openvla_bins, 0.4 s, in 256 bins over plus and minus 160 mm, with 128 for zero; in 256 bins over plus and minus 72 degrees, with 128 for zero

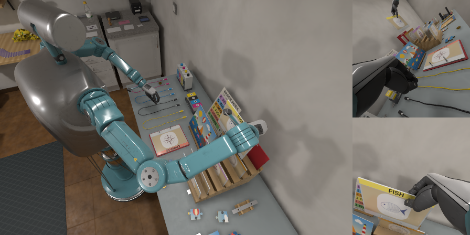R 275 45 684, -3 14 99, 97 -24 6, 0, tips 15 38 124, 21 49 125, 4 51 124. L -141 -107 1194, 31 71 63, -80 -16 58, 0, tips 14 -39 123, 21 -48 125, 4 -49 125. Base. Camera 1020, 1 -59 -80

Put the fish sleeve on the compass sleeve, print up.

79 139 148 138 122 155 0 128 128 128 128 128 128 128 128 128 128 128 128 128 128 128 0 128 128 128 128 128 128 128 128 128 128 128 128
